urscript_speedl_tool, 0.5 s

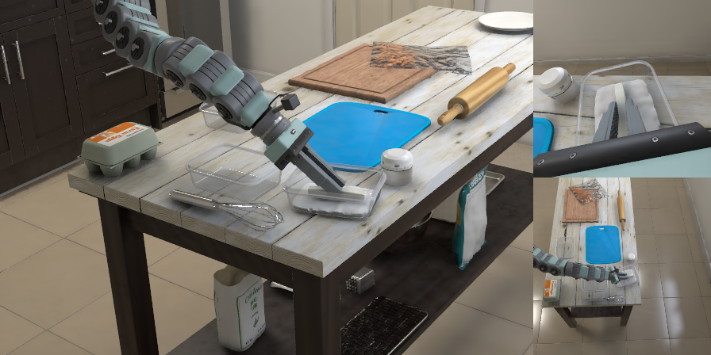R 94 714 1446, 70 66 -26, -35 0 -94, 15. Camera 750, -2 43 90, 100 5 0

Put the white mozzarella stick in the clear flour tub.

speedl(in_tool([-0.013, 0.001, 0.012, 0.00, 0.00, 0.00]), a=5)
rq_move(224)
